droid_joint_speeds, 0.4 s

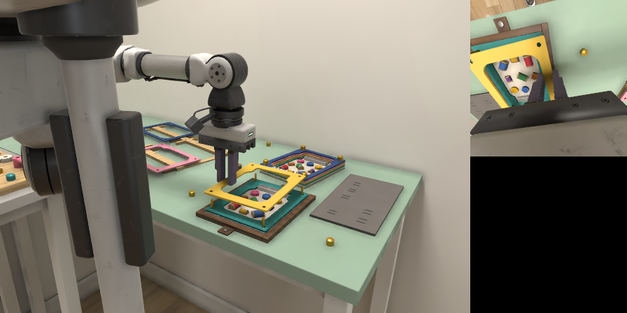R joints -35 104 74 138 69 90 93, 484 -187 59, 1 0 -100, 31 95 0, 17. Torso joints 542. Base. Camera -205 -377 371, 91 23 -35, 25 -97 1

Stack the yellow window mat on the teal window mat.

[0.06, 0.00, 0.02, 0.02, 0.02, -0.02, 0.00, 0.92, 0.000, 0.000, 0.000, 0.000]
